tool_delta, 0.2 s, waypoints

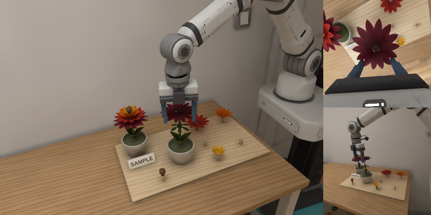R 23 422 610, 0 100 0, 100 0 1, 78. Camera 1449, -4 53 85, 100 8 0

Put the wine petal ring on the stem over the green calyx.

R500500508500500500499
